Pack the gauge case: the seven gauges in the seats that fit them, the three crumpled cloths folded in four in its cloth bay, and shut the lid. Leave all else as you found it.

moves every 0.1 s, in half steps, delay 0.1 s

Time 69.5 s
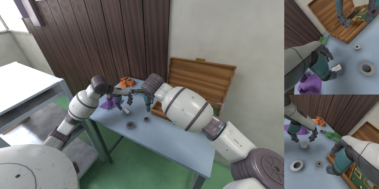C538 R501646398497600500511500599051t522522653i529594654m506594654e579618292 L460662420500600500425500434052t522478653i530406655m506406654e358678369

R483552510 L502518500
R487554508 L500518500
R491548505 L500516500
R492538503 L500514500
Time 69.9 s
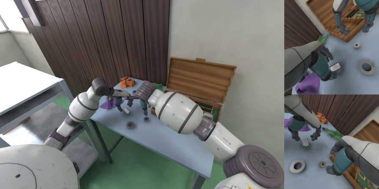C538 R497656400500600500511500599051t522522653i529594654m506594654e577623294 L460666420500600500425500434052t522478653i530406655m506406654e356680368

R496522503
R498508500500500500500
hold
hold
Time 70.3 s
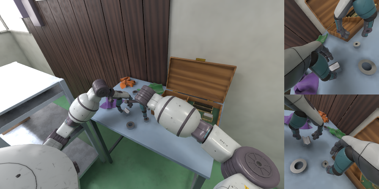C538 R497660400500600500511500599051t522522653i529594654m506594654e577624294 L460667420500600500425500434052t522478653i530406655m506406654e356680368

R500506500 L500504500
R500514500 L500506500
R498524500 L500508500
R496528501 L502510500
